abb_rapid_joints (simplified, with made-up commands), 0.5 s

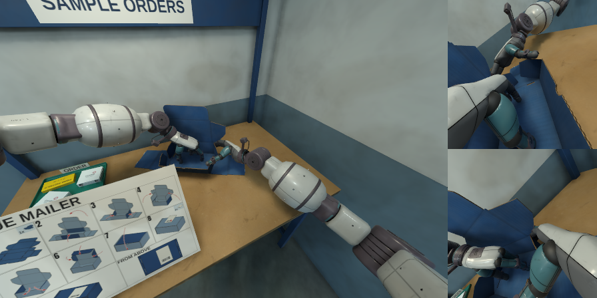R joints 69 30 -53 97 64 -31 73, 773 107 77, -9 95 -29, 98 4 -19, 119, tips 21 -34 140, 30 151 139, 6 152 140. L joints 118 48 -110 85 125 -45 -60, 778 202 22, 1 0 -100, -20 98 -1, 59, tips 22 -3 153, 21 -111 155, 9 -54 91. Torso joints 425. Base. Head 3 40. Camera 224 3 567, 77 4 -64, 5 -100 0
T_ROB_R: MoveAbsJ [68.6,30.1,-52.6,96.8,63.8,-30.7,73.2], v10, fine, tool0;
T_ROB_R: g_MoveTo 119.0;
T_ROB_R: Set_thumb [21.4,-34.5,139.7];
T_ROB_R: Set_index [30.0,150.7,139.3];
T_ROB_R: Set_middle [5.9,151.6,139.8];
T_ROB_L: MoveAbsJ [118.1,47.8,-109.9,85.2,125.5,-45.2,-60.3], v10, fine, tool0;
T_ROB_L: g_MoveTo 59.1;
T_ROB_L: Set_thumb [21.8,-3.2,153.2];
T_ROB_L: Set_index [21.4,-111.1,154.8];
T_ROB_L: Set_middle [8.9,-54.2,91.0];
Set_torso [424.5];
Set_base [0.0,0.0,0.0];
Set_head [2.9,40.0];

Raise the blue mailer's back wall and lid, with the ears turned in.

T_ROB_R: MoveAbsJ [68.1,29.4,-51.7,97.1,59.7,-31.7,76.3], v10, fine, tool0;
T_ROB_R: Set_thumb [21.7,-18.1,147.7];
T_ROB_R: Set_index [29.0,135.7,144.7];
T_ROB_R: Set_middle [5.7,142.4,141.9];
T_ROB_L: MoveAbsJ [116.8,48.0,-109.4,84.7,126.2,-44.7,-62.0], v20, fine, tool0;
T_ROB_L: g_MoveTo 60.5;
T_ROB_L: Set_thumb [21.7,-2.5,153.3];
T_ROB_L: Set_index [21.3,-112.9,154.7];
T_ROB_L: Set_middle [8.9,-54.2,91.2];
Set_base [-0.1,0.0,0.0];
